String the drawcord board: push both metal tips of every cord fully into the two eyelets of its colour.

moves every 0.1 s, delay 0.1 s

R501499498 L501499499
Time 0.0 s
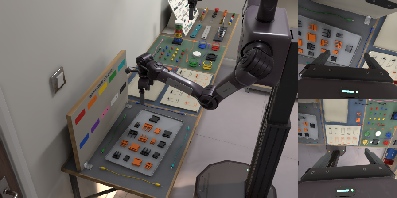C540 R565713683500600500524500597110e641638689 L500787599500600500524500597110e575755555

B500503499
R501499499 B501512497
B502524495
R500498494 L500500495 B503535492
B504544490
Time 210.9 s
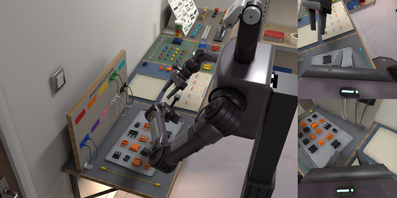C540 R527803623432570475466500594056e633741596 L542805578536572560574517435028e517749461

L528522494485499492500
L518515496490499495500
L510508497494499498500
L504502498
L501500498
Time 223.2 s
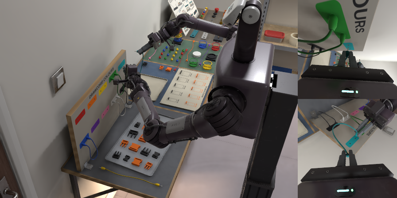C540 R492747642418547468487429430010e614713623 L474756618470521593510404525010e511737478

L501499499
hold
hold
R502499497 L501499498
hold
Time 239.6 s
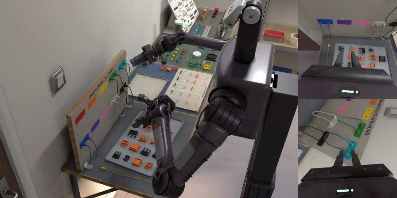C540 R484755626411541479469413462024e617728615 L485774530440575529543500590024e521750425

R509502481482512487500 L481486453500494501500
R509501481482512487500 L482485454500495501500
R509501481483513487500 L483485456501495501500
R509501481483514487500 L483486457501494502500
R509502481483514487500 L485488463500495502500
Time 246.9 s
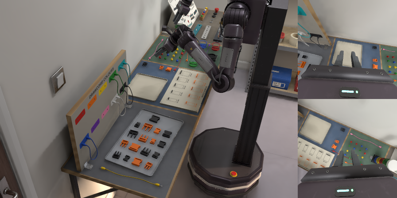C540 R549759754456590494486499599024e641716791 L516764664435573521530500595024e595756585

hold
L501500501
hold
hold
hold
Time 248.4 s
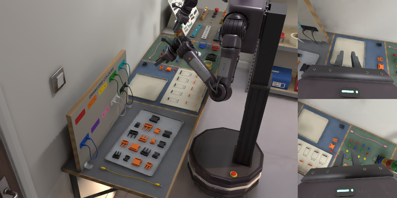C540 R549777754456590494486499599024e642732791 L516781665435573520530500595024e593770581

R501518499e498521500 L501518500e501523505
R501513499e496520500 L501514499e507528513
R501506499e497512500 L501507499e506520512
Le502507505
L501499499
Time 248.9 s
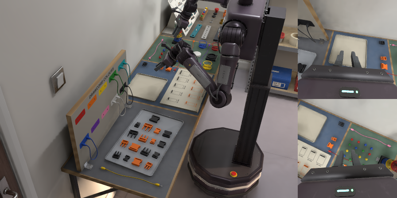C540 R549783754456590494486499599024e641739791 L516787665435573521530500595024e595780585

hold
hold
R494504501500497501506e501498501
R486509503500493503500e502494502
R475515506499488505500e502494503
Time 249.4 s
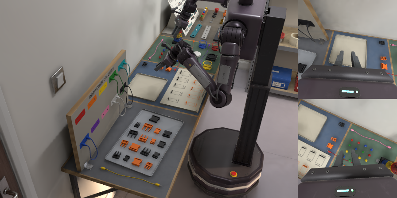C540 R546785755455589492481499598024e641738792 L516787665435573521530500595024e595779584

R466520508497484507500e496501499
R461524509497482508500e489510495
R459526509497481509500
R458526509496480508500
R460526508495481508500
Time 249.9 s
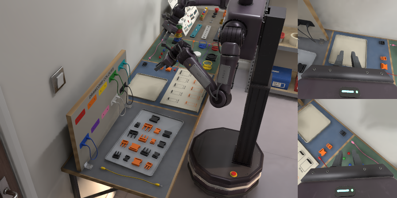C540 R525798761450581470449500586030e633743789 L516787665435573520530500595024e595780584

R468528506496484506500
R477529504497488505500
R488524502498494503500
R497517500500498501500
R500508499
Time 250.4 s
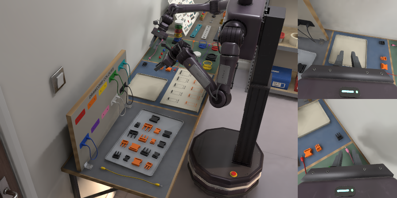C540 R514812763451576457434500575030e621747783 L516787665435573520530500595024e595779584

R501503499
hold
R500500499
hold
hold
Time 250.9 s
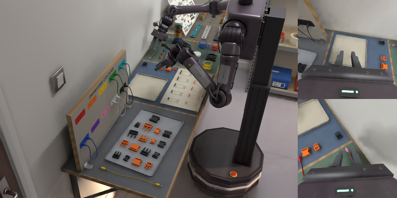C540 R514813763451576457434500575030e620747783 L516787665435573520530500595024e595779584

R499504497
R496512494
R493521491
R491525490
R493524491
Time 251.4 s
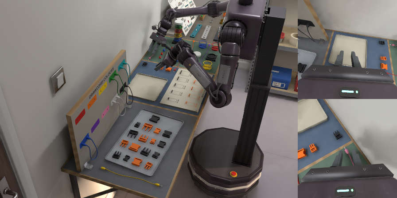C540 R510822760451576457434500575030e616750779 L516787665435573520530500595024e595779584

R496518494
R500511497
R501505499
R501502500
hold
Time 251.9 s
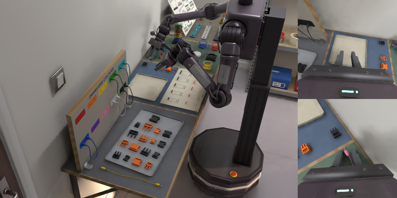C540 R509828759451576457434500575030e613752776 L516787665435573521530500595024e595779584

hold
R501499500500500500470
hold
hold
hold
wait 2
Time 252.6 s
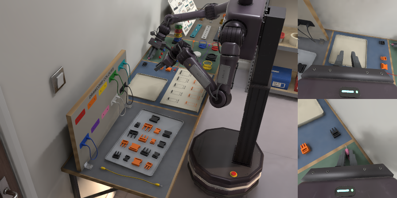C540 R509828759451576457434500575010e613752776 L516787665435573520530500595024e595779584

hold
R502494499
R502486500
R503476501
R504467501
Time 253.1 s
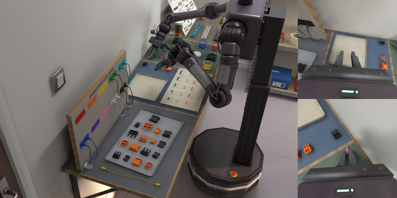C540 R510822759451576457434500575009e615751778 L516787665435573521530500595024e595779584

R504462502499501500500
R504459502498502501500
R506456501498505503500
R508454501497508504500
R508451501496510505500e525492513
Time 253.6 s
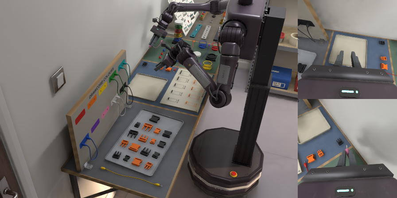C540 R512800761445573459440500580009e625746785 L516787665435573520530500595024e595779584

R508450501495511506500e525490513
R508450500495511507500
R508450501496512507500
R508450501497512507500
R509450501497512507500
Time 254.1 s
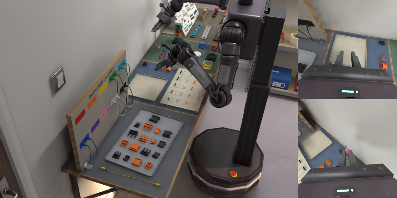C540 R516772762428562469460500592009e640741791 L516787665435573520530500595024e595780584

R509450501497512507500
R509449502497512507500
R509450502498511507500
R509451502498511507500
R509452502498511507500
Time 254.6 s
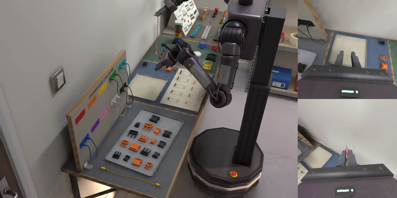C540 R521745763415550484482500598009e648733793 L516787665435573520530500595024e595780585

R508455502499511507500
R506466501500508505500
R504478500500505503500
R502489500500503502500
hold
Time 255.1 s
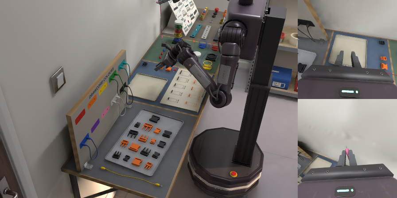C540 R524729764410543496495500600009e649730794 L516787665435573520530500595024e595780585

hold
hold
hold
hold
hold
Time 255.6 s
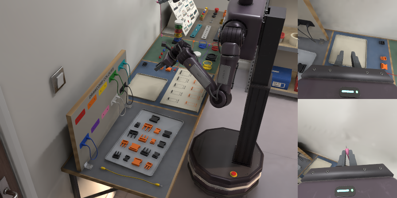C540 R524729764410543496495500600009e649730794 L516787665435573520530500595024e595780585

hold
hold
hold
B500501500
B499505500
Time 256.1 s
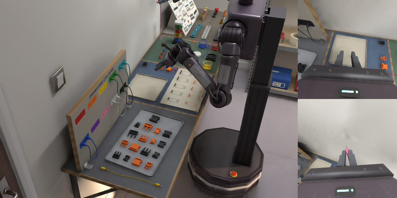C540 R524729764410543496495500600009e649730794 L516787665435573520530500595024e595780584

B498511500
R501498496 B496518500
B495524500
B493530499
B492536499
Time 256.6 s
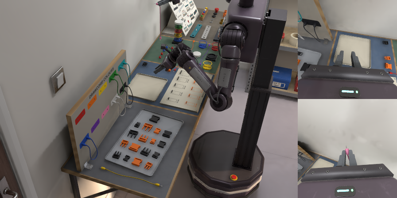C540 R522729753410543496495500600009e647730783 L515787654435573520530500595024e594780574

B491541499
B491546500
B489550500
B488555499
B488558499
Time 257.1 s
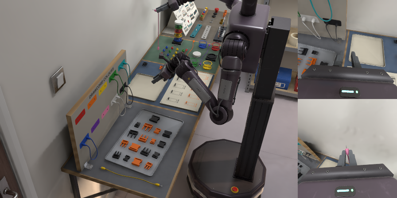C540 R518729727410543496496500600009e643730757 L510787628435573521530500595024e589780547

B487562499
B486565499
B485567499
B485568499
B485569499
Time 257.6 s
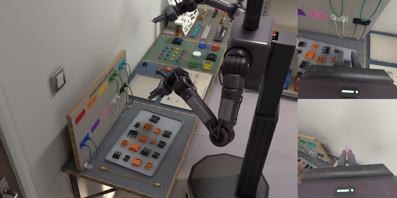C540 R513729691410543496496500600009e638730720 L505787592435573521531500595024e583780511

B485570499
B485570499
B485569499
B486568499
B486566499
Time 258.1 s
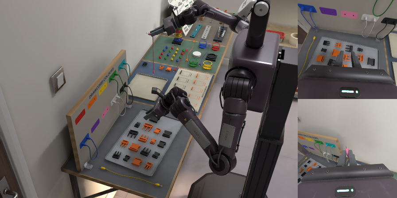C540 R507729652410543497496500600009e633730681 L499787553435573521531500595024e576780472

B487564499
B487561499
B488557500
B488552500
B489548499
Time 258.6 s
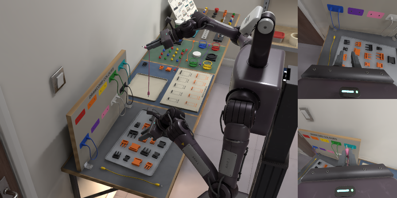C540 R502729619410543497497500600009e627730648 L493787520435573522531500595024e571780439

B491544499
B492538499
B493533500
B494527500
B496521500
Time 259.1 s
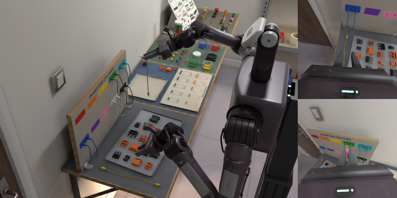C540 R499729599410543497497500600009e624730628 L489787500435573522531500595024e567780419

B497514499
B498508500
hold
hold
hold
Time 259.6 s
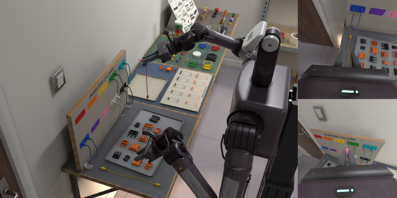C540 R498729595410543497497500600009e624730624 L489787496435573522531500595024e567780415

hold
hold
hold
hold
hold
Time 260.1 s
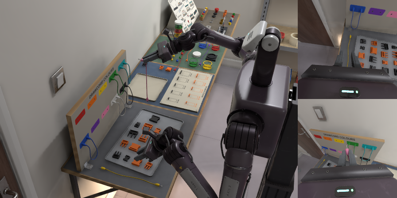C540 R498729595410543497497500600009e624730624 L489787496435573522531500595024e567780415

hold
hold
hold
hold
hold
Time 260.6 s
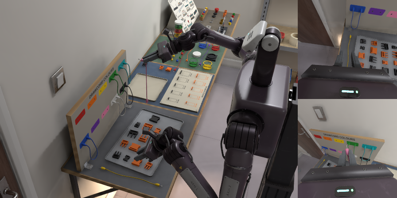C540 R498729595410543497497500600009e624730624 L489787496435573521531500595024e567780415

R498502494500499499500 L501502507500504500532
R495507488500499498500 L500506518500508500500
R490513481501498496500 L499510531500514500500
R486518474501497494500 L500515542500519499500
R483520470501496494500 L501517549500522499500
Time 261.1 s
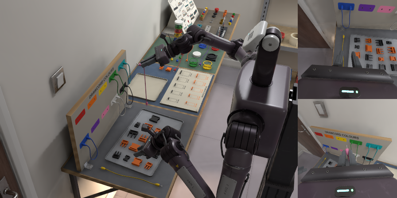C540 R494735588412548495494500600009e613735622 L489792509441574534550500587040e562781420

R483521469501496494500 L501517551500524500500
R485520470501496493500 L502517551500524500500e477501527
R486518472500497494500 L502517552500524499500e475499530
R489513479500498496500 L502517552500524499500e476497532
R494509487501498497500 L503517551500524500500e475495533
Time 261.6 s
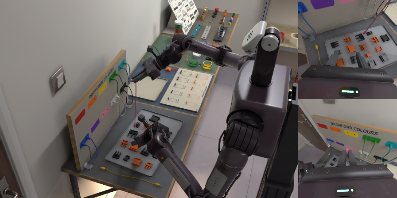C540 R484745573419557490487500599009e596739617 L490802538463575555583500556056e551781435

R499503494 L503517548500523500500
R501500497 L503515544500521500500
L502510533500516500500
L501506520500510500500
L501502508500505500500
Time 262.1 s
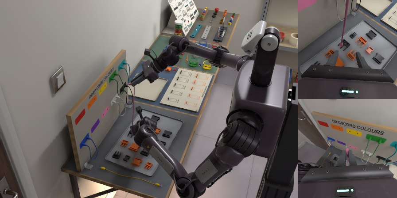C540 R484747572420559489486500599009e594740616 L491809560483575564597500526056e541778450

L501501502
hold
hold
hold
hold
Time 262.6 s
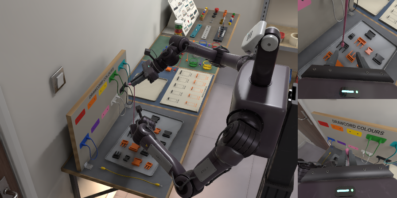C540 R484746572420559489486500599009e595740616 L491810560484575564597500525056e540777451

hold
hold
hold
L500499498
hold
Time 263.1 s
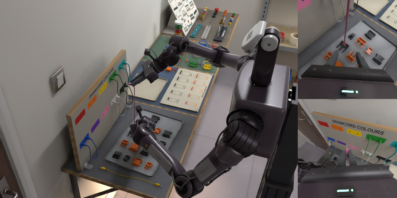C540 R484747572420559489486500599009e595740616 L491810560484575564597500525056e540777451

hold
L501499499
hold
hold
hold
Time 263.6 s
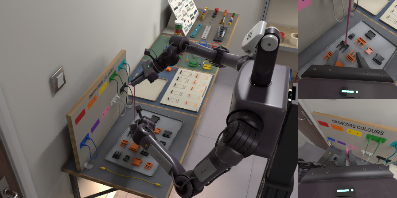C540 R484747572420559489486500599009e595740616 L491810560484575564597500525056e540777451

hold
hold
hold
hold
hold
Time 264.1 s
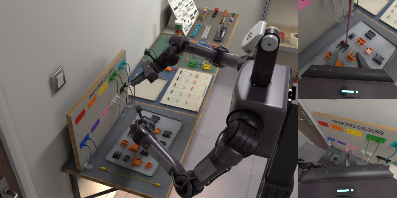C540 R484747572420559489486500599009e595740616 L491810560484575564597500525056e540777451

hold
hold
L499499503500500500470
L497500507
L495501513
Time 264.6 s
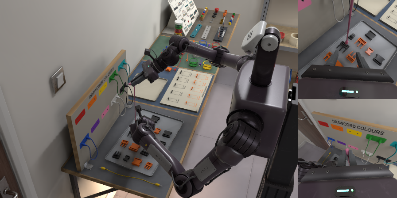C540 R484746572420559489486500599009e595740616 L490810562484575564597500525056e539777452

L493502517
L492501519
L494502517
L497502514501501500500
L497502510
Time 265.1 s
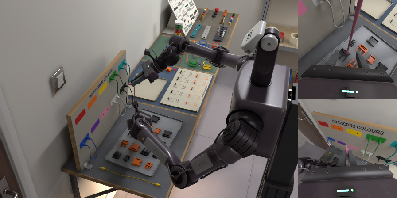C540 R484747572420559489486500599009e595740616 L487811572484575564597500524046e536773461

L498501507500500500500
L499500505500500500468
hold
hold
hold
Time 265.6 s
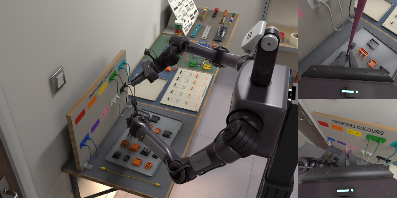C540 R484747572420559489486500599009e595740616 L486812575485575564597500524010e535772463

R501500499 L500499498500500501500
R500503499499501500500 L498498495500503503500
R498506499499502499500 L495497490500506506500
R495512499498504498500 L489494483501511512500
R494516500497505497500 L484492478501515517500
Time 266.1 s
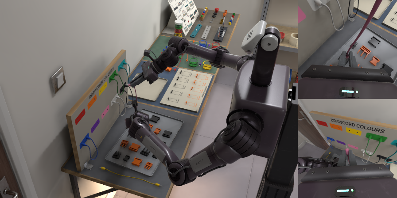C540 R482750573420560490490502599009e594741615 L483811571483573566598510514010e533772458

R493519499497506497500 L481491475500517519500
R493521501497507497500 L481490474500518520500
R493521501497507497500 L482490474500518521500
R493521501497506497500 L482491474500517522500
R493522501496506497500 L482490476500517523500
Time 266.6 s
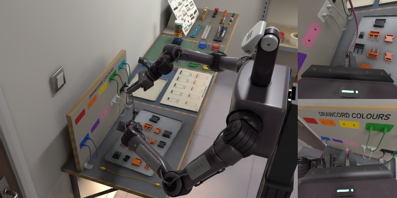C540 R478762574423564496502509600009e592745612 L472806557479565573587547483010e527768443

R492522500496507497500 L483490479499516523500
R492524501496508497500 L485490485499515523500
R491527501496509497500 L488491491499515524500
R490529502495510496500 L490491495498515524500
R490529502495510496500e491506491 L490490497497514525500
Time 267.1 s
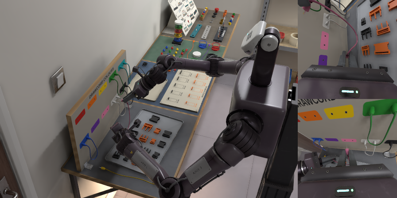C540 R472776575427569502519517597009e588750607 L464802551475556579549578461010e524763433

R490529502495509497500 L490490498497513525500
R490528503496509497500 L491491499498512525500
R489525503496508497500 L491490499498512525500
R486519504497507498500 L491490498497512525500
R484512505498504499500 L491491498496511525500
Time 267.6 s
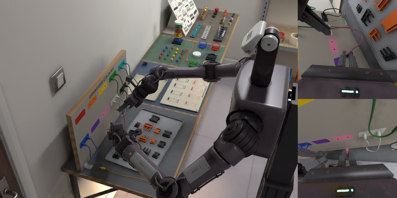C540 R465791577432573507535523591009e583754602 L458797550469546583497587451010e521759429

R482504506499502499500 L492491499497509523500
R486500506 L495493499497506517500
R491499504 L497496498498504512500
R496498501500500501500 L500497499
R500498500
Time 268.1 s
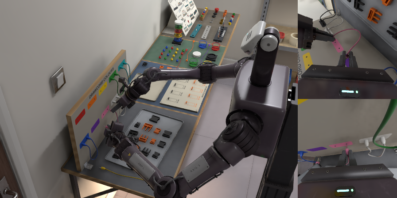C540 R458793579433574508537524590009e578752599 L455794550466540585467580450010e520756427

L501499500500500500500
hold
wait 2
R502499501 L502499500
L502498501
hold
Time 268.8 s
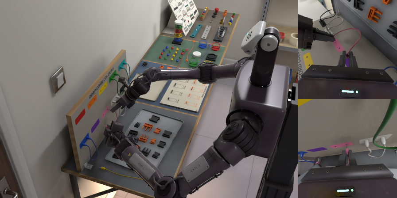C540 R458793580433574508537524590009e579752599 L455794550466540585467580450010e520756427

R501499500
hold
hold
R500499499500501500500
R499499499500503499500
R498499500500503499500
